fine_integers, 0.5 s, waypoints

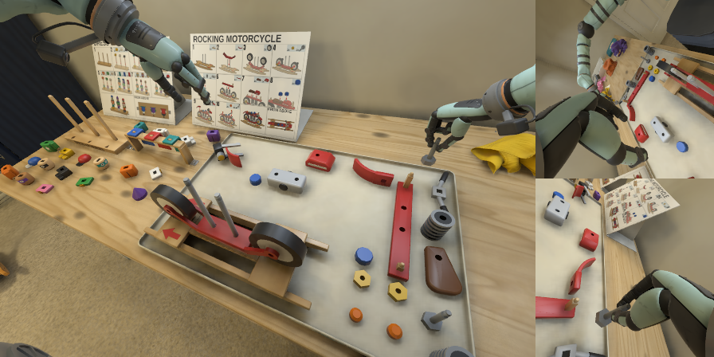R 698 -96 114, -1 1 -100, 62 79 1, 0, tips 12 31 104, 13 48 105, 6 38 53. L 496 319 289, 27 0 -96, -2 100 -1, 32, tips 13 -8 104, 12 -68 105, 5 -37 62. Base. Head 25 31. Camera 237 39 453, 58 36 -73, 40 -91 -13
69817,-9648,11418,-10230,-29554,-164,0,1233,3126,10436,1333,4847,10499,556,3797,5263,49633,31875,28904,-284,28637,-47,3154,1287,-835,10434,1248,-6846,10546,529,-3652,6249,0,0,0,4361,5390

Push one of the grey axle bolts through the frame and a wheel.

64324,-7813,19085,-10399,-25527,-3257,0,1290,3895,10226,1421,4155,10303,554,3799,5248,48760,25130,29376,4459,24031,-286,2172,1292,-1449,10433,1290,-6299,10553,479,-3653,6281,3,7,1,4363,5394
